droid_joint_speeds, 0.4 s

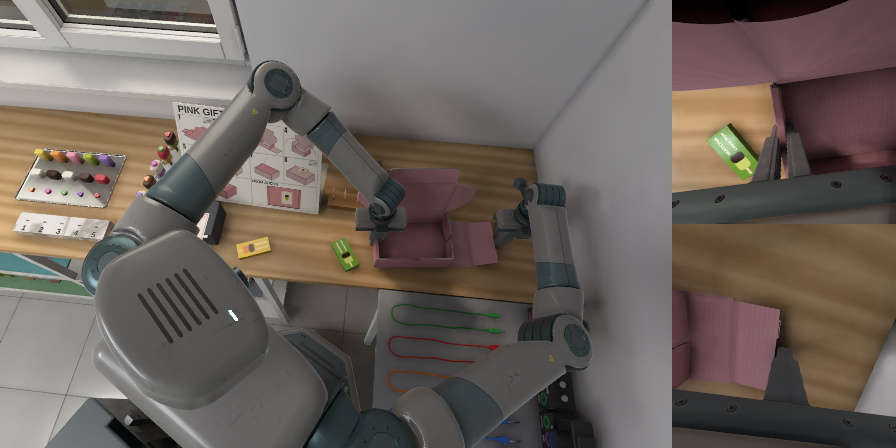R joints 67 32 -69 63 70 -88 -7, 735 -315 23, -2 2 -100, 56 -83 -2, 0. L joints 96 8 -123 101 91 -57 126, 527 -11 31, -1 0 -100, 57 -82 -1, 9. Torso joints 732. Base. Camera 107 -161 1056, 35 24 -90, 57 -82 0

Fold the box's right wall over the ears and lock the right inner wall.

[0.02, -0.03, 0.17, -0.17, 0.36, -0.19, -0.16, 0.88, 0.00, 0.00, 0.00, -0.01, 0.00, 0.00, -0.01, 1.00, 0.000, 0.000, 0.000, 0.000]
